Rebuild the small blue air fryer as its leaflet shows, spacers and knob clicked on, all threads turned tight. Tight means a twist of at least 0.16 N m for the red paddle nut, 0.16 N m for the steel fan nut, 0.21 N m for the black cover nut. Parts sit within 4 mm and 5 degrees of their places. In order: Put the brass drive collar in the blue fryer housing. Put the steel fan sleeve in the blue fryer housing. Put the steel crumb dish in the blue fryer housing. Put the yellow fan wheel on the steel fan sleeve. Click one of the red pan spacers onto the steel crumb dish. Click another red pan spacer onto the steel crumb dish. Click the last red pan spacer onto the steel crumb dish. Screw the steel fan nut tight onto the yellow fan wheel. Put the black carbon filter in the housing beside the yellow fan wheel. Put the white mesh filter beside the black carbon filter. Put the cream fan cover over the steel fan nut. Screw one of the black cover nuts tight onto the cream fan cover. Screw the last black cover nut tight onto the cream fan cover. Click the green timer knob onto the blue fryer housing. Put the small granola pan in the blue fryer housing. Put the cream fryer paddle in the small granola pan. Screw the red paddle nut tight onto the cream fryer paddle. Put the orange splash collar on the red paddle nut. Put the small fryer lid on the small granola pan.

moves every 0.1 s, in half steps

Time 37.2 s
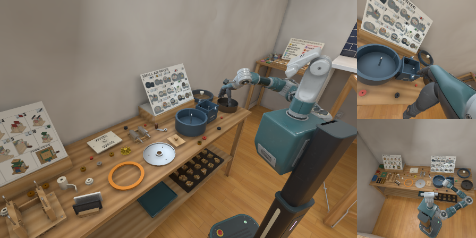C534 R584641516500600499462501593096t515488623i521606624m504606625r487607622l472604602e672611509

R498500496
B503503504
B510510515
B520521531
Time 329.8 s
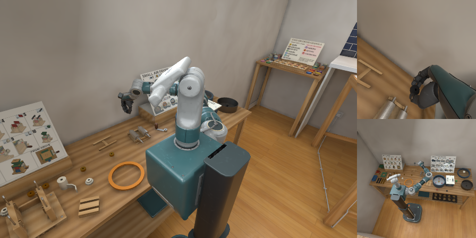C534 R432661502499600500424499565019t515527624i524560626m506563625r490541557l478541551e531609475

R555492439497476499500r500502499l500501500
R542498450497484499500e548498502
R527500465497490499500e532494500
R514502481e515502500
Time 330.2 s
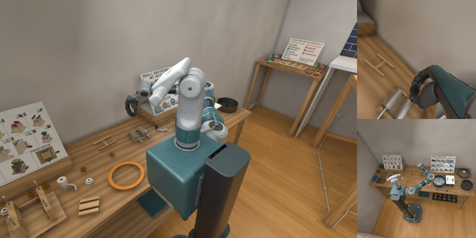C534 R440660493500600499418500557019t515527624i524560626m506563625r490543556l478542551e543609476

Re504504500
R501500497500500500500
hold
hold
B500499500
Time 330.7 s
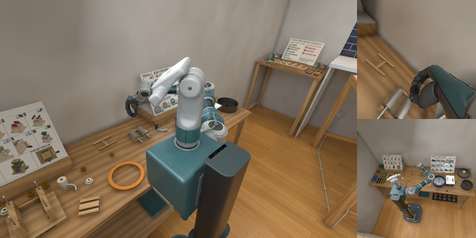C534 R440660493499600499418500557019t515527624i524560626m506563625r490543556l478542551e544609476

B499495500
R499500498 B498491500
B497486500
B496481500
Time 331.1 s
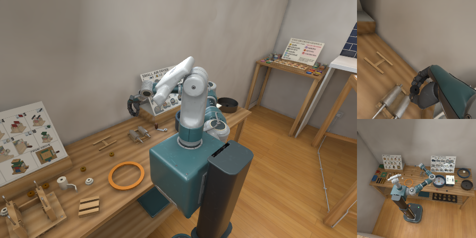C534 R443661495500600499418500557019t515527624i524560626m506563625r490543556l478542551e546609478

B496476500
B495472500
B494468500
B493464500
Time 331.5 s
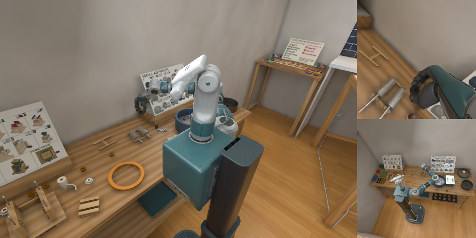C534 R454661503500600499418500557019t515528624i524560626m506563625r490543556l478542551e556609484

B492461500
B492457500
R500498496 B491454500
B491452500
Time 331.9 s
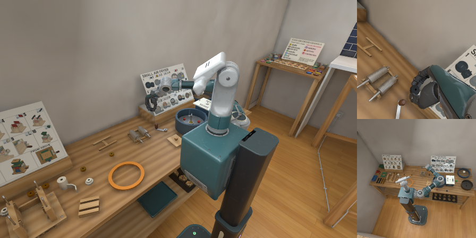C534 R469661513500600499418500557019t515527624i524560626m506563625r490543556l478542551e571609495

B490450500
B490447500
B489446500
Rt500512497m500495499 B489445500
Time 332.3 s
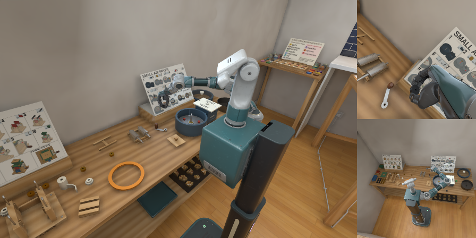C534 R488661526499600499418500557019t515528624i524560626m506563625r490543556l478542551e589609507

B489444500
B490444500
B490445500
B489445500
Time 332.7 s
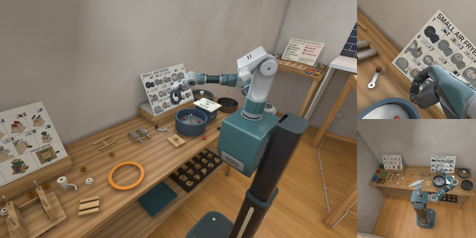C534 R507661540499600499418500557019t515528624i524560626m506563626r490543556l478542551e609609521

B489446500
B490447500
B491450500
B491452500
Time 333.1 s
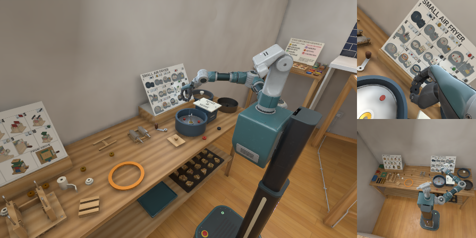C534 R526661552499600499418500557019t515528624i524560626m506563626r490543556l478542551e627609534

B491455500
B491457500
B492461500
B493464500
